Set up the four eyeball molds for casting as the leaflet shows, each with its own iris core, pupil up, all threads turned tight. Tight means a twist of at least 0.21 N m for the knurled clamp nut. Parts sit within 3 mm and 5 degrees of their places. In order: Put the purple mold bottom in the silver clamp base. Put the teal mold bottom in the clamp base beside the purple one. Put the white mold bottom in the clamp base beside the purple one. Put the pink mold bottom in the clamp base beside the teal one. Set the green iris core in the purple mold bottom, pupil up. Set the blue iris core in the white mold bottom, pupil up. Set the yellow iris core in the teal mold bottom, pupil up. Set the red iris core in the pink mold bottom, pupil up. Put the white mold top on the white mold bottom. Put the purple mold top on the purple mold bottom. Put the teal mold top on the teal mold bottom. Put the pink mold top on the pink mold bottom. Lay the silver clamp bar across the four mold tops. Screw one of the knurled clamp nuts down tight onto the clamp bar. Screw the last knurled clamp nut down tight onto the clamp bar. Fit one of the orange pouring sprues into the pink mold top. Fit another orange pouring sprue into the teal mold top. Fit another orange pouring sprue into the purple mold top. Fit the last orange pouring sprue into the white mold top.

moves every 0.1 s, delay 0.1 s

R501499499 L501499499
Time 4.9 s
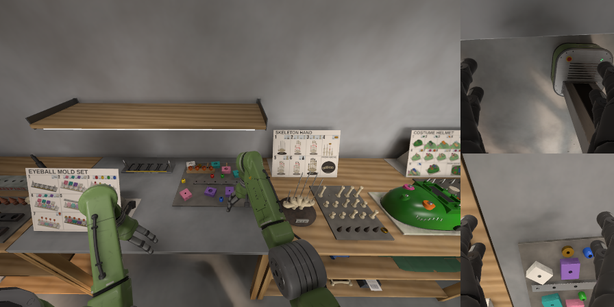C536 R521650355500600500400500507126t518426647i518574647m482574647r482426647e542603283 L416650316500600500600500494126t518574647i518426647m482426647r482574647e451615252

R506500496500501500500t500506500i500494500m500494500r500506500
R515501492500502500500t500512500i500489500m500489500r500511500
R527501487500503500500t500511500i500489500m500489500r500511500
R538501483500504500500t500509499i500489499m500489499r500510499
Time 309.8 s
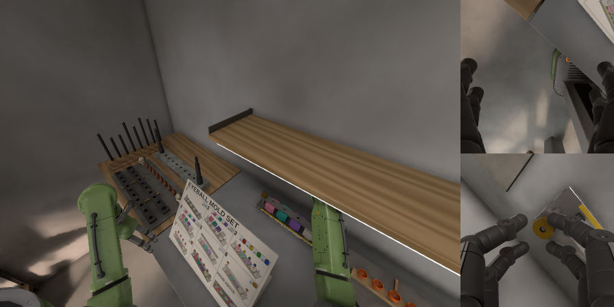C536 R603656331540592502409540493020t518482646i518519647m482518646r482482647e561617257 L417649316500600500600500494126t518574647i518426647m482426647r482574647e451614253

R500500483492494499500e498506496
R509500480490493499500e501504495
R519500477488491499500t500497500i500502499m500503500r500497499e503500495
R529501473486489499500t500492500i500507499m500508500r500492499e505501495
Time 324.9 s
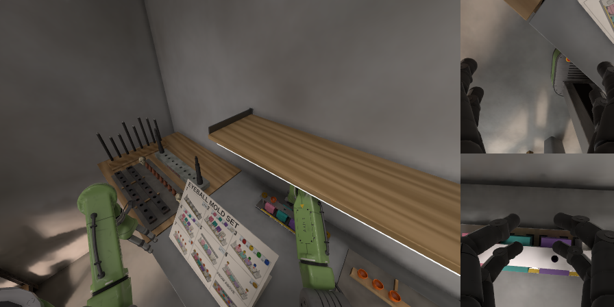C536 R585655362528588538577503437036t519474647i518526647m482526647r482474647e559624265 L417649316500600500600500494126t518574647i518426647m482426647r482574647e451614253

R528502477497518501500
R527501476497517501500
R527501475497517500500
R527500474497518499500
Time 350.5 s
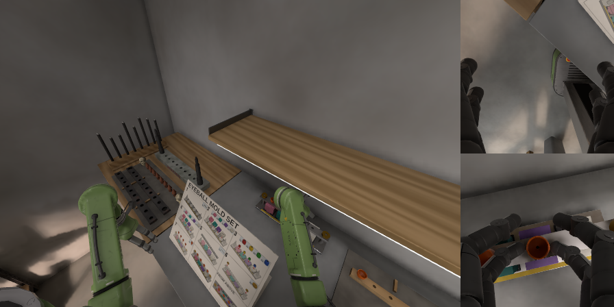C536 R585658354549580533558498419034t519475646i518525646m482524647r482476646e555628259 L417650316500600500600500494126t518574647i518426647m482426647r482574647e451615253

R501491499
R501490499
R504489497500502500500
R508489493500504501500
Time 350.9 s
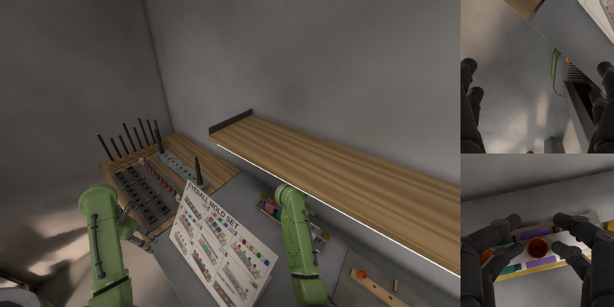C536 R585655354550580533557498418034t519475646i518525646m482525646r482475646e555627260 L417650316500600500600500494126t518574647i518426647m482426647r482574647e451615253

R515492488500508502500
R522496483499512503500t500499500i500501500m500501500r500499500
R526499480499514504500
R528500478499515504500
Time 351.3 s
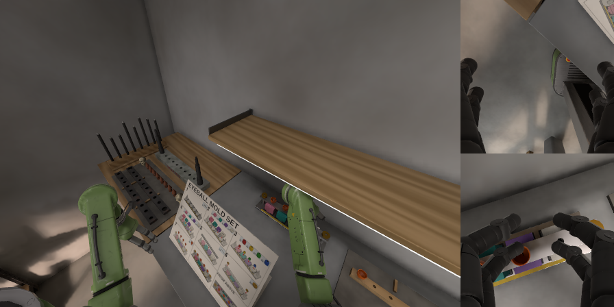C536 R592653349551582526547499412035t519475646i518525646m482525646r482475646e557626259 L417650316500600500600500494126t518574647i518426647m482426647r482574647e451615253

R528501476499516503500m500501500
R527501475499516502500
R526502475499516501500
R524503474499516501500
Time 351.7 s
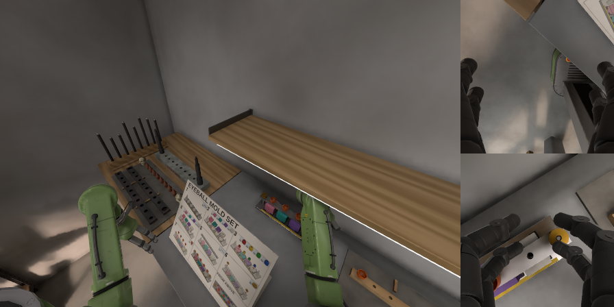C536 R603653339551585514526500404036t519474646i518526646m482526646r482474647e559625258 L417650316500600500600500494126t518574647i518426647m482426647r482574647e451615253

R523504473499517501500
R522505472499517500500
R521506471499516499500
R521507470499516499500
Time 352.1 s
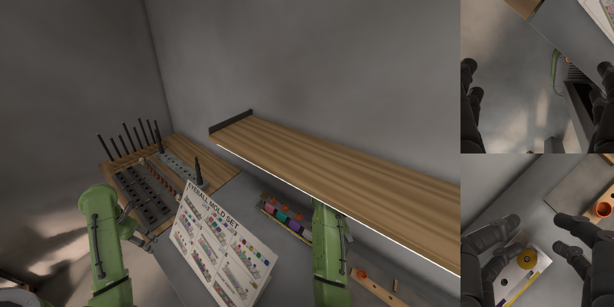C536 R613655328552585501503499400036t519474647i518526646m482526646r482474647e561625256 L417650316500600500600500494126t518574647i518426647m482426647r482574647e451615253

R519508469499516499500
R518508469499516498500
R516508468499516497500
R515508468500515497500
